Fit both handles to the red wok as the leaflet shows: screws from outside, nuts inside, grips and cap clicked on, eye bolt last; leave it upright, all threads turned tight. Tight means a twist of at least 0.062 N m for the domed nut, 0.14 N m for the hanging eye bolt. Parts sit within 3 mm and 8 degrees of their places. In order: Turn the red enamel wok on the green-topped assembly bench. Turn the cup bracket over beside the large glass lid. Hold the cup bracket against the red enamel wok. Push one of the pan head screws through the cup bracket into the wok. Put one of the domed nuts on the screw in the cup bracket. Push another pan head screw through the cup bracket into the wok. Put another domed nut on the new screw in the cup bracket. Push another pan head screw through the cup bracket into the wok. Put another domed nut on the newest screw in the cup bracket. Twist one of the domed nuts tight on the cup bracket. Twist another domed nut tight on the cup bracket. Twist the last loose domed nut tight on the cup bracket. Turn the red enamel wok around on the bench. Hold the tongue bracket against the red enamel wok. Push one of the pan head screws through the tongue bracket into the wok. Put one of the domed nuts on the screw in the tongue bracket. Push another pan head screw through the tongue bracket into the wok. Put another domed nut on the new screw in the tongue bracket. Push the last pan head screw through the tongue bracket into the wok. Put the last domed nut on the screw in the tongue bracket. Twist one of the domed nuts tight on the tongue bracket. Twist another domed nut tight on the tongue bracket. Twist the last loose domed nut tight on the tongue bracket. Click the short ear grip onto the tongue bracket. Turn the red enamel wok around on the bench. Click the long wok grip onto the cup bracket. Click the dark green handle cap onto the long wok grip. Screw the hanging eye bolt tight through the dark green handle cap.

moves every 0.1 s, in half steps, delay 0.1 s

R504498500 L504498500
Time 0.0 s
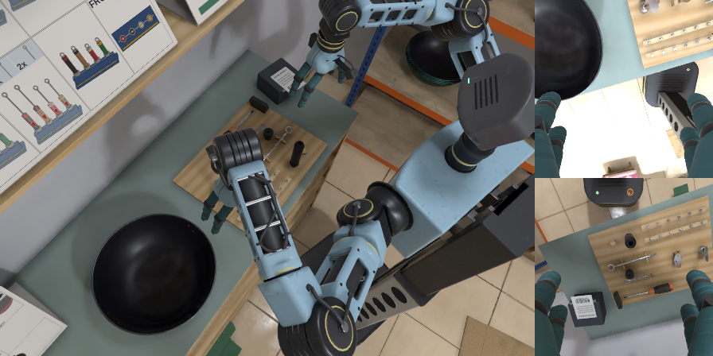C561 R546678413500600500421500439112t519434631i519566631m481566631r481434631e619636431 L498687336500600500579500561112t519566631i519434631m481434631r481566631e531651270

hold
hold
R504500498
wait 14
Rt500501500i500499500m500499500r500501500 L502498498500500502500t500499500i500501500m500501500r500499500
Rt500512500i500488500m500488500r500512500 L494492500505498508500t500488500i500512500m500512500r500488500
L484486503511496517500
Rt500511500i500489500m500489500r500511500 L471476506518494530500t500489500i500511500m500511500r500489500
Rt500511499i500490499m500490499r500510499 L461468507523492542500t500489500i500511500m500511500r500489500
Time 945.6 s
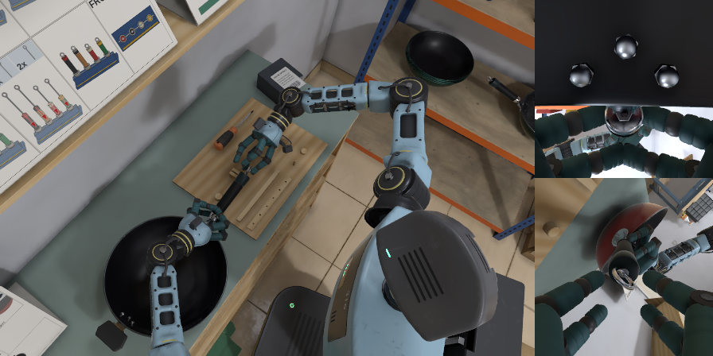C561 R505728384442531424549439438034t519475631i519525631m481524631r481476631e606683409 L487742356556537574420500560019t519518608i519482607m481496607r481504606e480699245

R520492482585454611500
R520496482585454611500
R521500484585454611500
R521506486585454611500
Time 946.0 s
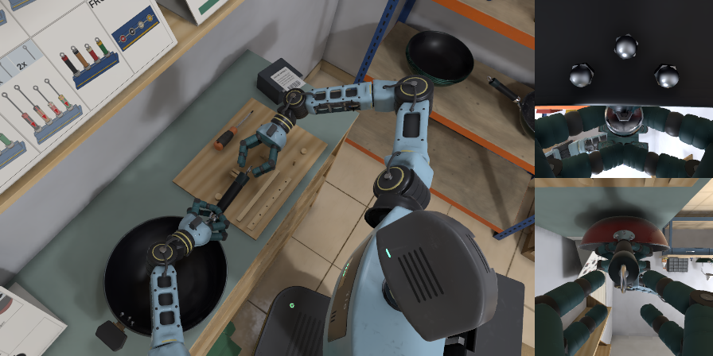C561 R507727382443531424581512443034t519475631i519525631m481524631r481476631e608680408 L487742356556537574420500560019t519518608i519482607m481496607r481504606e480699245

R519510488585454611500
R519514491585454611500
R514516495585454611500
R512518497585454611500
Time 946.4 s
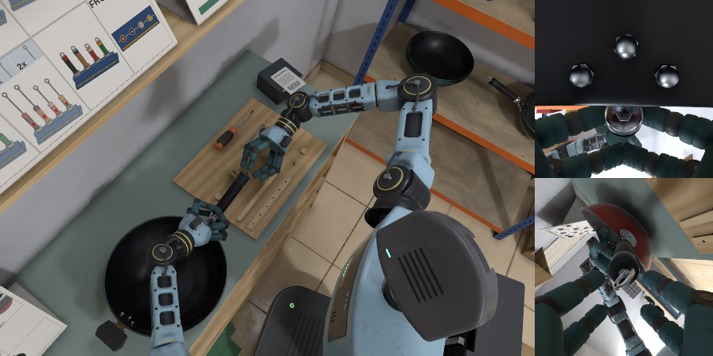C561 R510728381443531424567571478034t519475631i519525631m481524631r481476631e610679408 L487742356556537574420500560019t519518608i519482607m481496607r481504606e480699245

R510520499585454613500
R506520502585454613500
R504520504585454611500
R497518508585454611500
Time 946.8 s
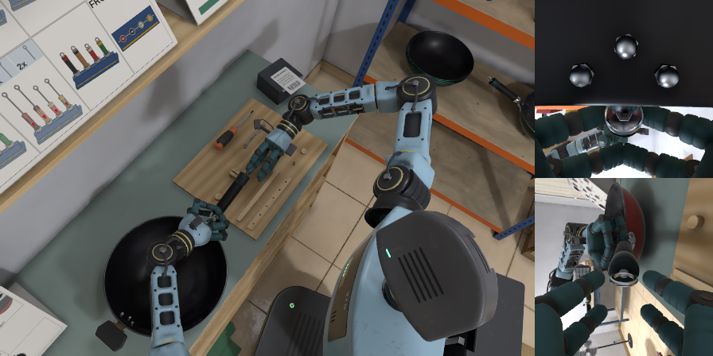C561 R511732381443531424503594535034t519475631i519525631m481524631r481476631e610679408 L487742356556537574420500560019t519518608i519482607m481496607r481504606e480699245

R495518510585454611500
R493514509571462594500
R496508504547476560500
hold
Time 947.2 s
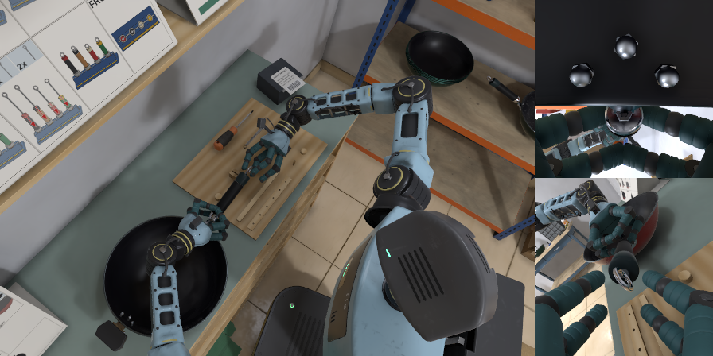C561 R511734383443531424450561562034t519475631i519525631m481524631r481476631e608681408 L487742356556537574420500560019t519518608i519482607m481496607r481504606e480699245

hold
hold
R502498498500500502500
hold
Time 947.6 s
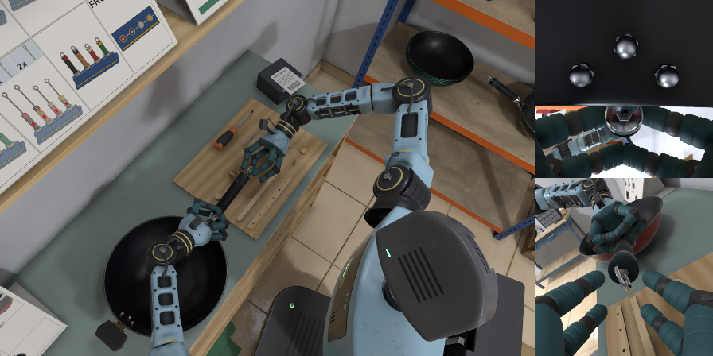C561 R510735383443531424440547565034t519475631i519525631m481524631r481476631e608682409 L487742356556537574420500560019t519518608i519482607m481496607r481504606e480699245

hold
hold
R500498496t500505500i500494500m500495500r500505500
R500498494
Rt500505500i500494500
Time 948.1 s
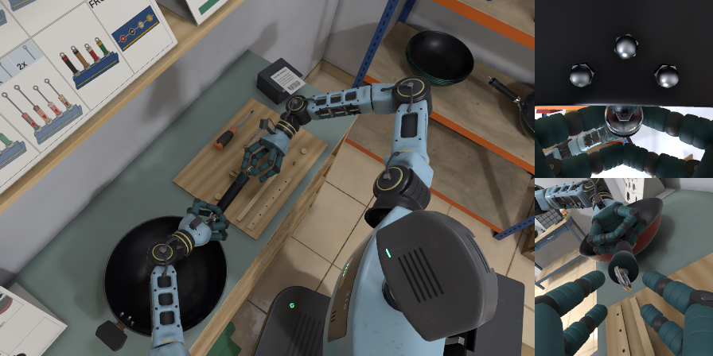C561 R510735383443531424440547564032t519476631i519524631m481524631r481476631e608682409 L487742356556537574420500560019t519518608i519482607m481496607r481504606e480699245

Rt500505500i500494500m500496500r500505500
Rt500505500i500494500m500496500r500505500
Rt500505500i500494500m500496500
Rt500505500i500494500m500496500r500505500
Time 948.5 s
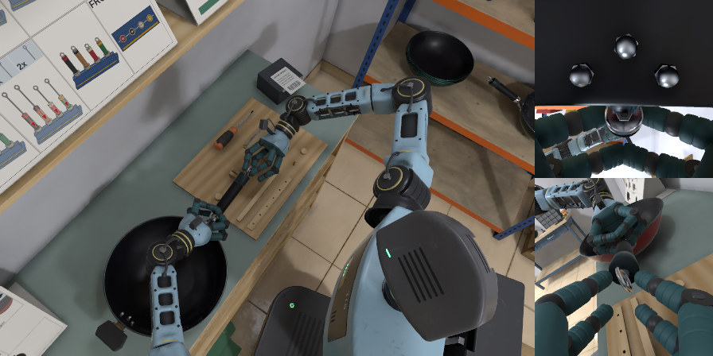C561 R510735383443531424440547564017t519483631i519517631m481518631r481482631e608682409 L487742356556537574420500560019t519518608i519482607m481496607r481504606e480699245

Rt500505500i500494500m500496500r500505500
Rt500505500i500494500m500496500
Rt500505500i500494500m500496500r500505500
Rt500505500i500494500m500496500r500505500
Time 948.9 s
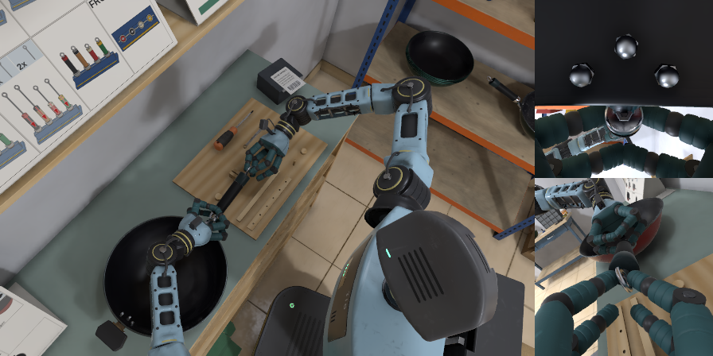C561 R510735383443531424440547564005t519489631i519510631m481514631r481488631e608682409 L487742356556537574420500560019t519518608i519482607m481496607r481504606e480699245

R502498496496502494500t500505500m500496500r500505500
R505494492475514466500t500504500m500498500r500505500
R507488489449528432500t500502500i500497499r500501500
R507484485427538406500t500510496i500485493m500488495r500512495
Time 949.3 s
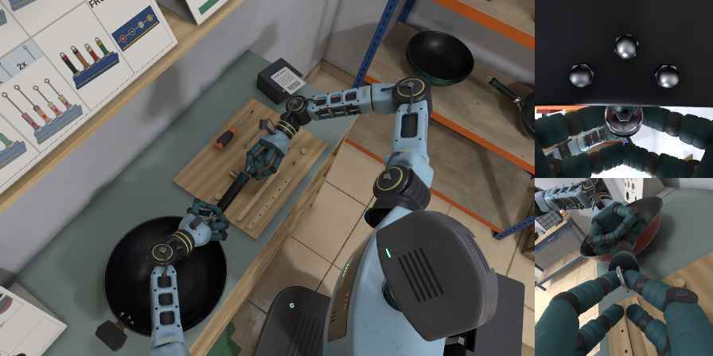C561 R510735383443531424443552564000t519493632i519507632m481509631r481493631e608682409 L487742356556537574420500560019t519518608i519482607m481496607r481504606e480699245

R507480485418544393500t500517491i500474485m500477488r500522487
R503478486415544391500t500522486i500468477m500471481r500528480
R501476488415546389500t500521487m500472482r500527481
R497476492415546389500i500471479
